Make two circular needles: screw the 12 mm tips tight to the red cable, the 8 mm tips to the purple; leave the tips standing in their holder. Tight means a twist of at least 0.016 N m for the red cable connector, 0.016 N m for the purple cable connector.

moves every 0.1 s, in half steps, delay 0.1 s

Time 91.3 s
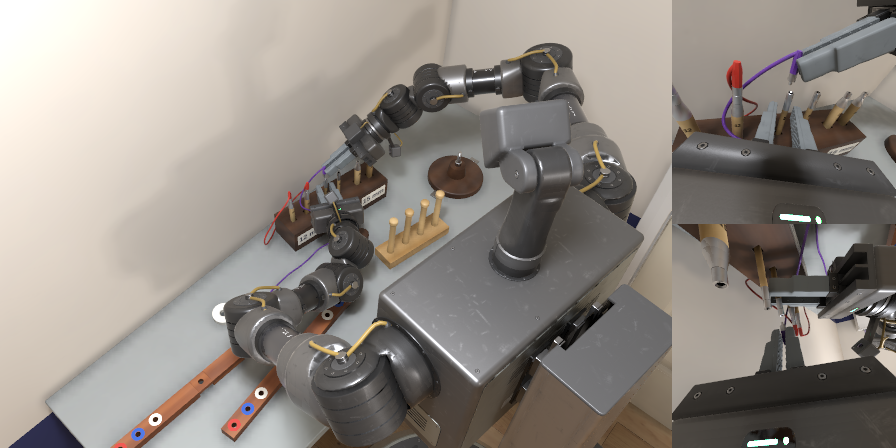C550 R498770516425557467540500409007e610712527 L497785518475518595597500526021e466759411

L500500500
L500500500500500500496
hold
hold
L500498500500500500496
hold
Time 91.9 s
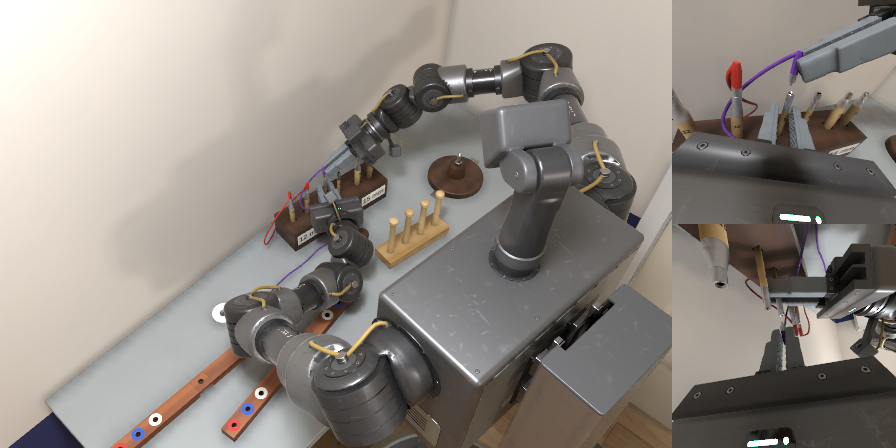C550 R498770516425557467540500409007e610712527 L497785519475518595597500526013e466759411

L500498500500500500497
hold
L500500500500500500497
hold
hold
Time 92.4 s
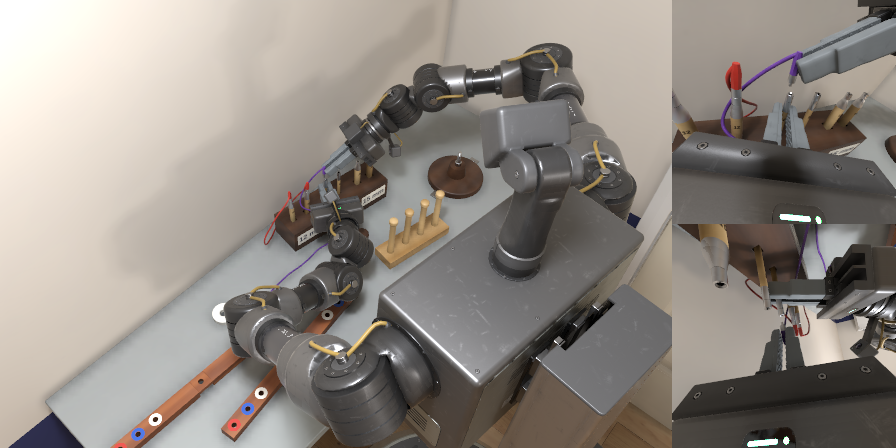C550 R498770516425557467540500409007e610712527 L497785519475518595597500526007e466759411

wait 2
R501502498
R503504499
R505506499
R504506500
R503506499
R500508500
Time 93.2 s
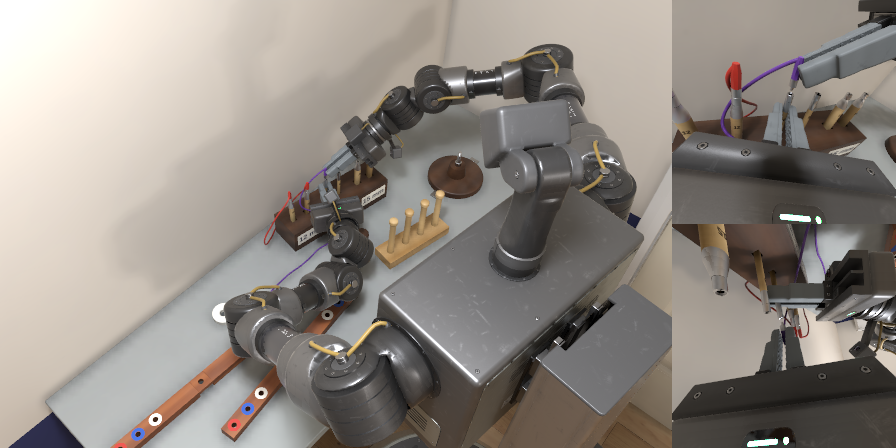C550 R498771516425557467540500409007e611712527 L497785519475518595597500526007e466759411

R500510500
R500510500
R500506500
R500504500
R500504500501500498500
